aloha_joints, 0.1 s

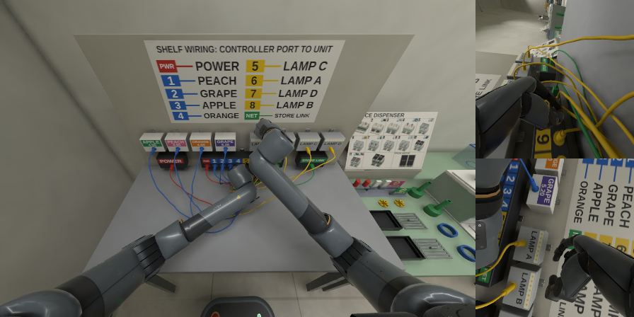R joints 25 20 -31 113 -19 -73 -17, 636 -152 258, 61 -61 -50, 74 66 11, 16, tips 17 24 107, 26 69 109, 6 44 75, -13 40 67. L joints 32 10 -52 83 7 -31 -24, 626 -133 65, 73 -5 -68, -11 97 -20, 0, tips 20 -36 124, 24 -56 125, 6 -44 73, -13 -41 66. Torso joints 704. Base. Camera 129 -2 622, 72 -2 -70, -3 -100 0
[0.550, 0.171, -0.907, 1.449, 0.115, -0.549, -0.425, 0.00, 0.020, -0.036, 0.124, 0.024, -0.056, 0.125, 0.006, -0.044, 0.073, -0.013, -0.041, 0.066, 0.438, 0.352, -0.544, 1.976, -0.338, -1.270, -0.293, 0.17, 0.017, 0.024, 0.107, 0.026, 0.069, 0.109, 0.006, 0.044, 0.075, -0.013, 0.040, 0.067, 0.704, 0.000, 0.000, 0.000]

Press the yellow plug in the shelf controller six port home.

[0.545, 0.173, -0.905, 1.455, 0.107, -0.548, -0.425, 0.07, 0.017, -0.029, 0.124, 0.025, -0.064, 0.125, 0.006, -0.044, 0.074, -0.013, -0.041, 0.067, 0.438, 0.352, -0.544, 1.975, -0.338, -1.270, -0.293, 0.17, 0.017, 0.023, 0.107, 0.026, 0.069, 0.110, 0.006, 0.044, 0.075, -0.013, 0.040, 0.068, 0.704, 0.000, 0.000, 0.000]
